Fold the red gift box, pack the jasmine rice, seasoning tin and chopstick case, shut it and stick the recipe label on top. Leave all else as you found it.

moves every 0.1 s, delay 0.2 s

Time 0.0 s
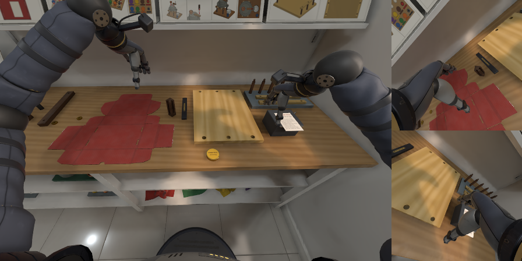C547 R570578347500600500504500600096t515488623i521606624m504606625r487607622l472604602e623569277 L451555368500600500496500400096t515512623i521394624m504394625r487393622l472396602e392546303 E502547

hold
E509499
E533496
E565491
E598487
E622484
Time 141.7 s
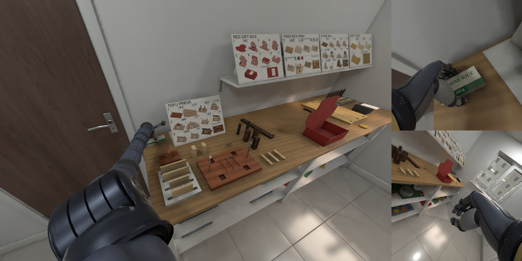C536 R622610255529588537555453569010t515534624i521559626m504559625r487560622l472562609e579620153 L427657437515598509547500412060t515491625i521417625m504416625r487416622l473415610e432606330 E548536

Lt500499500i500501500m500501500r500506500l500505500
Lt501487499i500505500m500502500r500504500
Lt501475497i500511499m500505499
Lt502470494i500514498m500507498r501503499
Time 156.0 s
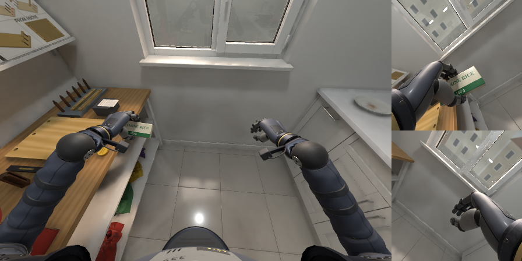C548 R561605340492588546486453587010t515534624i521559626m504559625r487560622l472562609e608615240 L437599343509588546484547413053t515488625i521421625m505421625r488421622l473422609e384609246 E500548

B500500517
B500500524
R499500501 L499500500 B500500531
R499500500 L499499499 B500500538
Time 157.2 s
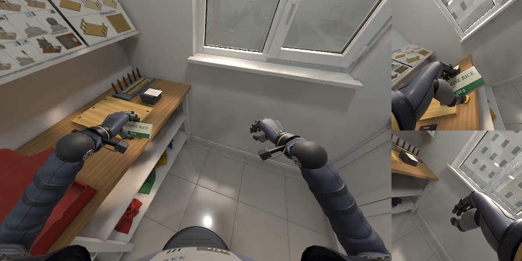C548 R561605341492588546486453587010t515534624i521559626m504559625r487560622l472562609e607615243 L437599343509588546484547413053t515488625i521421625m505421625r488421622l473422609e383609243 E500548

R499499500 L499500499 B500500581
B500500582
Lt502469493l500503500 B500500583
B500500584
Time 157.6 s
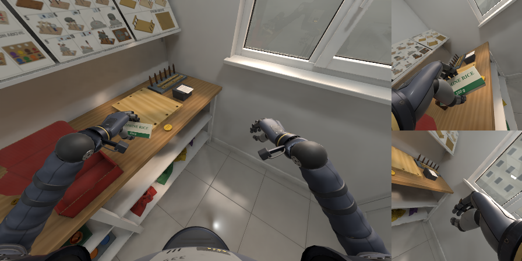C548 R561605341492588546486453587010t515534624i521559626m504559625r487560622l472562609e607615244 L436599342509588546484547413053t515488625i521421625m505421625r488421622l473422609e382609242 E500548

B500500585
B500500584
B500500583
B500500581
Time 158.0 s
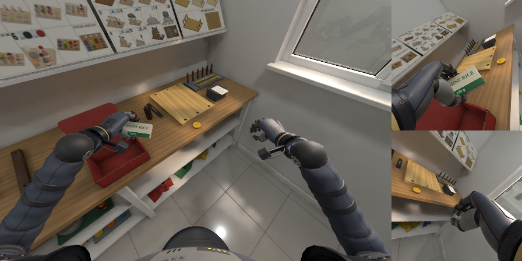C548 R561605341492588546486453587010t515534624i521559626m504559625r487560622l472562609e607615244 L436599342509588546484547413052t517488624i521421625m505421625r488421622l473422609e382609242 E500548

B500500578
Lt499469494m500509498 B500500575
B500500571
B500501567
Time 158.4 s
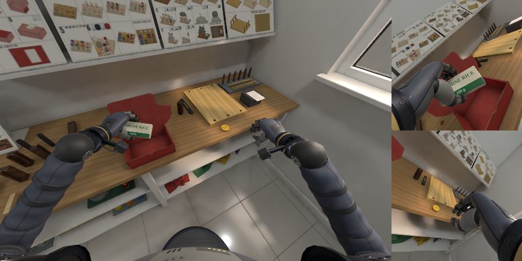C548 R561605341492588546486453587010t515534624i521559626m504559625r487560622l472562609e607615244 L437599342509588546484547413052t517488624i521421625m505421625r488421622l473422609e383609242 E500548

R501500499 L501499500 B500501562
B500501556
B500501550
B500501545
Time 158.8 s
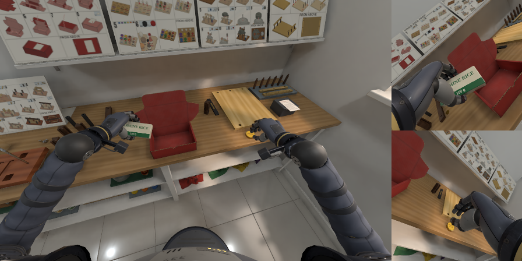C548 R561605341492588546486453587010t515534624i521559626m504559625r487560622l472562609e608615242 L437599343509588546484547413053t516488625i521421625m504421625r488421622l473422609e383609244 E500548

B499501539
B499501531
R501500499 L501499500500500501500 B500501524
B500501517
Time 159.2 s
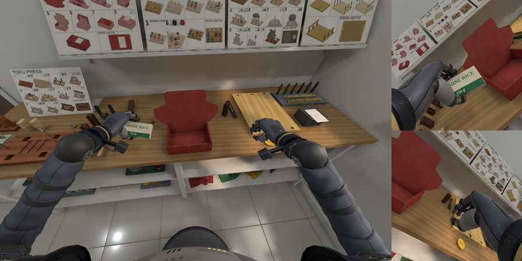C548 R561605340492588546486453587010t515534624i521559626m504559625r487560622l472562609e608615241 L437599342509588546484547413053t516488625i521421625m504421625r488421622l473422609e383609245 E500548

R502500500 B500501510
L501500500
Lt498469493m500508498l501503500
hold
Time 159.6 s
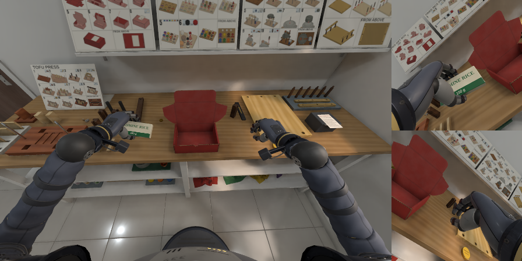C548 R561605340492588546486453587010t515534624i521559626m504559625r487560622l472562609e608615240 L437599343508588546484547413053t516488625i521421625m504421625r488421622l473422609e384609247 E500548

hold
R513503505496506501500t500498501i500503500m500503500r500503500l500503500 L527504507494498498500 B500500500
R526506511492513502500t500489501i500511500m500511500r500511500l500510500 L555509515489497497500
R532507515490516502500t500481500i500519500m500515500r500517500l498518500 L569509520487497497500
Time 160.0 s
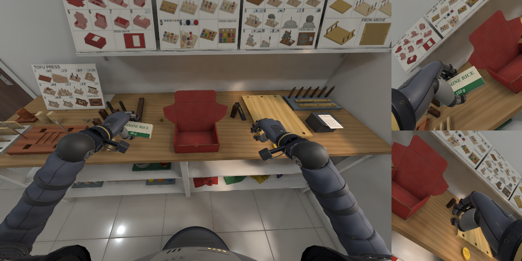C548 R564606341494589545489455588011t515533624i521560626m504560625r487561622l472562609e609615241 L441600344509590543486544411053t515488624i521421625m504421625r488421622l473422609e387611252 E500548

R533508515490516502500t500476500i500524500m500519500r500521500l498523500 L570509519486497497500
R532507513490515503500t500474499i500526499m500522500r500524500l499523498 L569508516487496497500
R530506511490515502500t500476500i500521500m500526500r500519500l501519495 L566509515487496496500
R530506512490516502500r500515499l502512495 L566509515487497496500e559493537
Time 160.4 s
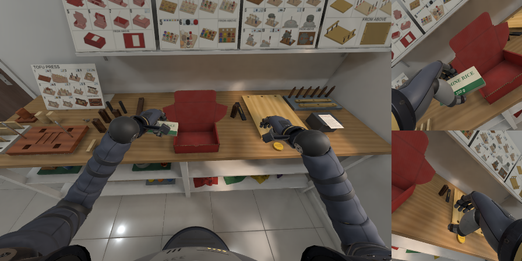C548 R577609346499595532512469594062t515508625i521587626m504582626r487586622l470589609e607615248 L470605351511596525492526404053t515488624i521421625m504421625r488421622l473422609e412616278 E500548

R531507513490516502500i500506500r500509500 L566510517487497496500e543480538
R531507514490515502500 L561515520488497497500e527470539
R531507513491515501500r500502500 L552521522490497497500e518469533
R529508512491515501500 L533530525493498497500e513482518
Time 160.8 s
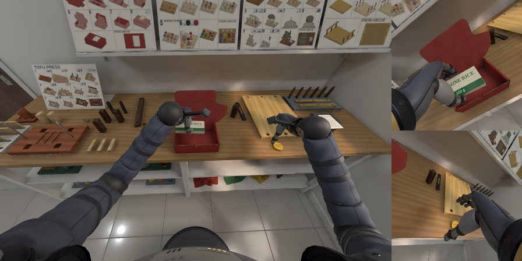C548 R591613351501599517535484592094t515492624i521601626m504601626r487601622l472600604e606612257 L499610357515599506498507400053t515488624i521421625m504421625r488421622l473422609e432608295 E500548

R528509511492513501500 L515537526497499498500e509497504
R526512510493511501500 L504542523e505506495
R524514509495509501500 L499542518500500499500e502509492
R521517508497506501500 L497541510e499511490
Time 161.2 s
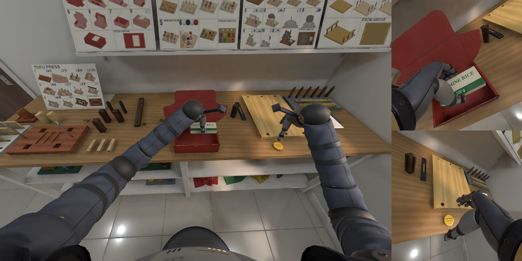C548 R603617356501600504553496585094t515492624i521601626m504601626r487602622l472600604e606610265 L509625368516599500500500400053t515488624i521421625m504421625r488421622l473422609e438604299 E500548

R518519506498504500500 L498540503e498513489
R515520504499502500500 L498540500t500469493l499503501e499513488
R513522503 L498537499e500511489
R513523504 L499529499e500508492
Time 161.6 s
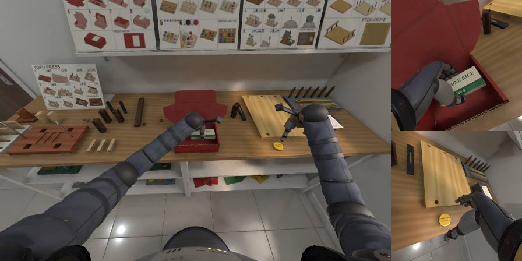C548 R611625359500600500558500581094t515492624i521601626m504601626r487602622l472600604e606609265 L508643371517599499500499400053t515488624i521421625m504421625r488421622l473422609e438609295 E500548

R512521503 L500519500l501501500
R508512502 L500509500
R503504500
hold
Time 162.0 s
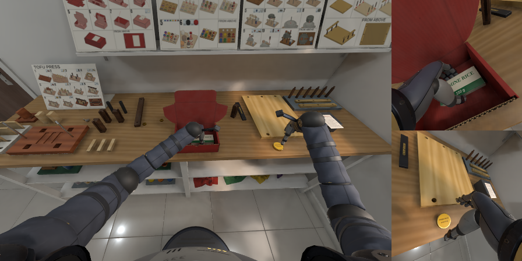C548 R616633360499600500558500581094t515492624i521601626m504601626r487602622l472600604e606610263 L508652371517599500500500400053t515488624i521421625m504421625r488421622l473422610e439611293 E500548

hold
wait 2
R500499499
R500499498
hold
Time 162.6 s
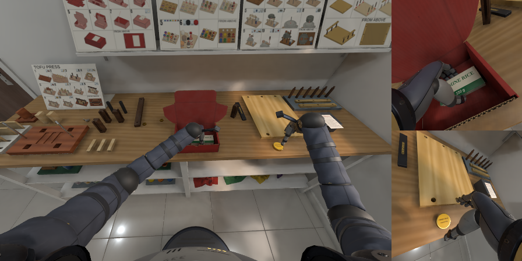C548 R616634360500600500558500581094t515492624i521601626m504601626r487602622l472600604e606611263 L508652370517599500500500400053t515488624i521421625m504421625r488421622l473422610e439611293 E500548

hold
R500499500
hold
R500504499t500505500i500496500m500496500r500495500l500496502 Lt499480497i500510499m500506499r500502500l500501500
R500520499 Lt500495500i500502500m500501500r500501500l500501500
R500533499t500504500m500496500r500495500l500496502 Lt500501500i500499500m500499500r500499500l500499500
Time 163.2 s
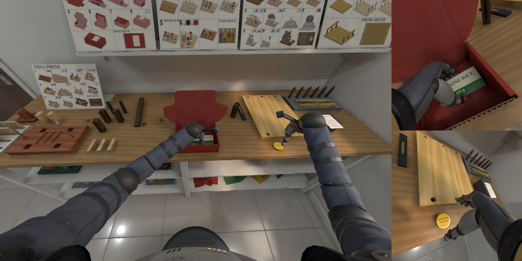C548 R616633360500600500558500581093t515492624i521601626m504601626r487602622l472600605e606611263 L508652370517599500500500400053t515488624i521421625m504421625r488421622l473422610e439611293 E500548

R500534499t500504500i500497500m500496500r500495500l500496502 L500500500t500502500i500498500m500498500r500497500l500498500
R500530499t500504500m500495500r500495500l500496502 Lt500502500i500496500m500496500r500496500l500496500
R500526499t500504500i500497500m500495500r500495500l500496502 Lt500505500i500495500m500495500r500494500l500493500
R500521499t500504500i500497500m500495500r500495500l500496502 L500495500t500511499i500487500m500487500r500488500l500486498
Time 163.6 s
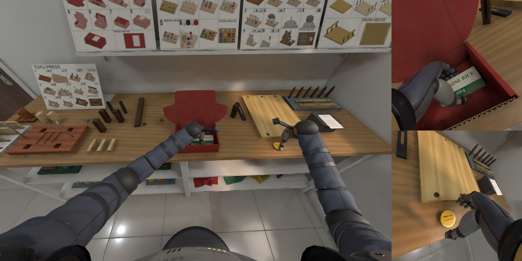C548 R617646359500600500558500581081t515499625i521595626m504595626r487594622l472595607e603614260 L508652371517599500500500400058t515491624i521419625m504419625r488419622l473420610e439611293 E500548

R500511500t500504500m500495500r500495500l500495501 L500481500t500509500r500489500l500488497
R500503500t500504500i500497500m500495500r500495500l500495501 L500468500m500493500
Rt500504500m500495500r500495500l500495500 L499462500t500501500
Rt500504500i500497500m500495500r500495500l500495500 L499462500
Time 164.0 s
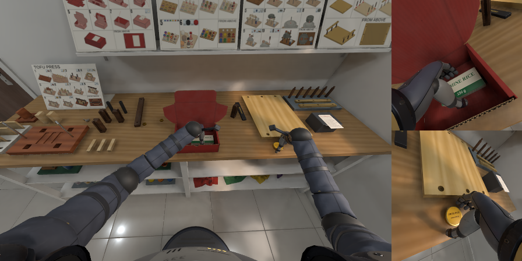C548 R617653359500600500558500581071t515504625i521592626m504589626r487588622l472588609e602616259 L509647370517598500500500400080t515501624i521406626m504406625r488406622l473406607e438610294 E500548

Rt500504500m500495500r500495500 L499462499
Rt500504500i500497500m500495500r500495500l500496500 L496462495e494488510
Rt500504500m500495500r500495500l500496500 L484464485
Rt500504500i501498500m500495500r500495500l500496500 L471467475500500500500
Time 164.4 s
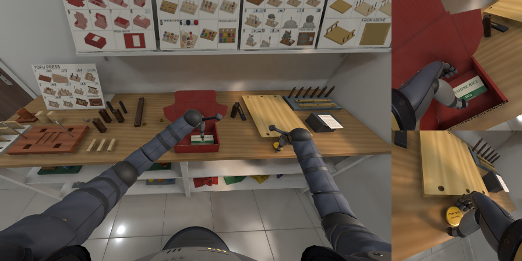C548 R617653359500600500558500581062t515509625i521589626m504582626r487581622l472582609e602616259 L508630370517598500500500400081t515501624i521405625m504406625r488405622l473404607e437605298 E500548

Rt500504500i501497500m500495500r500495500l500496500 L463470469501500500500
Rt500504500m500494500r500495500l500496500 L457473469503501501500
Rt500499500i500497500m500500499r500495500l500496500 L450479472506502502500
Ri500497500r500495500l500496500 L444484475510503503500
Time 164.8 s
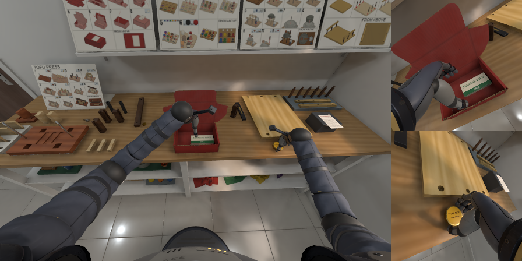C548 R617653359500600500558500581054t516512625i521585626m504577626r487575622l472577609e602616259 L496616360517598502500502400081t515501624i521405625m504406625r488405622l473404607e423606295 E500548

Ri500496500r500495500l500496500 L439489478514504504500e436497462
R499496500i500496499r500495500l500495500 L436492481516505505500e431490452
R499487500i500495500r500495500l500495500 L435493482517505505500e431483442
R499476499i500495500r500495500l500495500 L436493482517505504500
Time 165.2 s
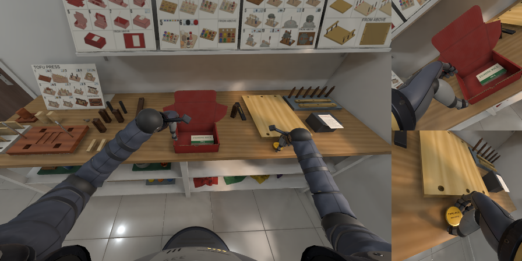C548 R617653359500600500558500581054t515511625i521581626m504578625r487569622l472571609e602615259 L471610350513597519495520402081t515501624i521405625m504406625r488405622l473404607e396605279 E500548

R496466498i500495500r500495500l500495500 L437493483516505504500
R491459498i500494500r500495500l500494500 L445494485515504504500
R485454498i500494500r500495500l500494500 L469496491509503503500
R479453498499499500500i500495500r500495500l500494500 L491499497
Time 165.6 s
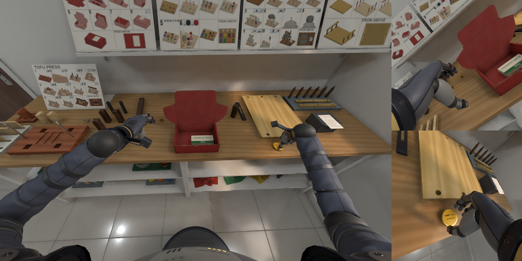C548 R615642359500600501558500581050t516511625i521575625m504578625r487562622l472565609e604613261 L443606344509590542486543411081t515501624i521405625m504406625r488405622l473404607e370589251 E500548

R467459499499496500500i500494500r500495500l500494500
R454467499499492500500i500494500r500495500l500494500
R442478498500489500500i500494500r500495500l500495500e489500516
R435487498500488500500i500494500r500496500
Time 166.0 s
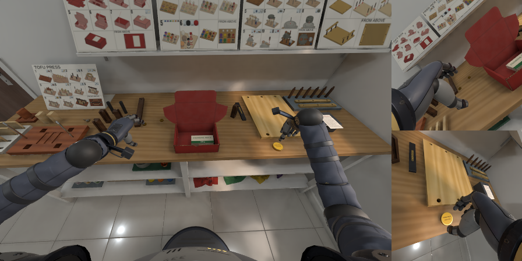C548 R603623358500600500555500584046t516511625i521567626m504578625r487556622l472557610e603611267 L438606342508588546483547413081t515501624i521405625m504406625r488405622l473404607e368586247 E500548

R434492499499487500500i500494500
R434493500499487501500i500494500
R435494500500487501500i500494500
R434494499500487500500i500494500
